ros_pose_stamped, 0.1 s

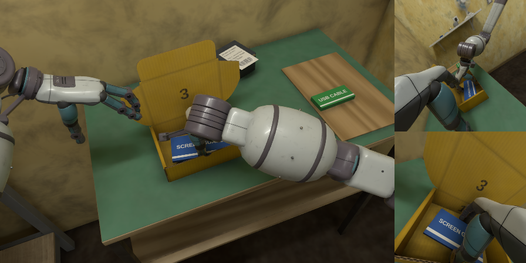R 724 101 28, -1 0 -100, 100 -8 -1, 89, tips 21 2 153, 30 112 154, 6 112 154. L 699 313 203, 2 -18 -98, -12 98 -18, 119, tips 22 14 151, 30 -129 154, 6 -130 154. Base. Camera 197 147 710, 64 -5 -77, -20 -97 -10
right_pose: {position: {x: 0.7240, y: 0.1012, z: 0.0278}, orientation: {x: -0.736, y: -0.677, z: 0.002, w: 0.004}}
right_gripper: {position: 0.0890}
right_thumb: {thumb_x: 0.0211, thumb_y: 0.0022, thumb_z: 0.1529}
right_index: {index_x: 0.0302, index_y: 0.1115, index_z: 0.1543}
right_middle: {middle_x: 0.0058, middle_y: 0.1117, middle_z: 0.1545}
left_pose: {position: {x: 0.6994, y: 0.3125, z: 0.2033}, orientation: {x: -0.062, y: 0.994, z: -0.089, w: 0.007}}
left_gripper: {position: 0.1190}
left_thumb: {thumb_x: 0.0216, thumb_y: 0.0139, thumb_z: 0.1514}
left_index: {index_x: 0.0296, index_y: -0.1294, index_z: 0.1536}
left_middle: {middle_x: 0.0058, middle_y: -0.1303, middle_z: 0.1544}
base: {forward: 0.0000, left: 0.0000, turn_left: 0.000}

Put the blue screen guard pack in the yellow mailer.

right_pose: {position: {x: 0.7240, y: 0.1012, z: 0.0418}, orientation: {x: -0.736, y: -0.677, z: 0.002, w: 0.004}}
right_gripper: {position: 0.0902}
right_thumb: {thumb_x: 0.0211, thumb_y: 0.0008, thumb_z: 0.1528}
right_index: {index_x: 0.0301, index_y: 0.1116, index_z: 0.1543}
right_middle: {middle_x: 0.0058, middle_y: 0.1119, middle_z: 0.1544}
left_pose: {position: {x: 0.6993, y: 0.3125, z: 0.2033}, orientation: {x: -0.062, y: 0.994, z: -0.089, w: 0.007}}
left_thumb: {thumb_x: 0.0217, thumb_y: 0.0140, thumb_z: 0.1513}
left_index: {index_x: 0.0302, index_y: -0.1288, index_z: 0.1538}
left_middle: {middle_x: 0.0063, middle_y: -0.1298, middle_z: 0.1541}
